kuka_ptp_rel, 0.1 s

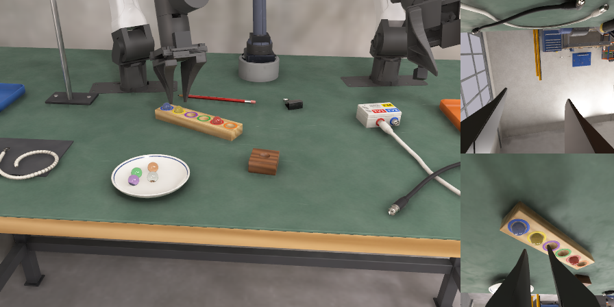R joints 31 -22 139 42 96 12, 248 -196 49, 36 10 -93, -31 95 -2, 26. L joints 6 -56 166 -9 95 -15, 344 298 137, 98 -1 -19, 6 96 27, 75. Camera 1084 -170 395, -87 8 -49, 9 100 1

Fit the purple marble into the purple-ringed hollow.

R: PTP_REL {A1 4.84, A2 4.67, A3 -5.22, A4 2.85, A5 4.59, A6 4.46}
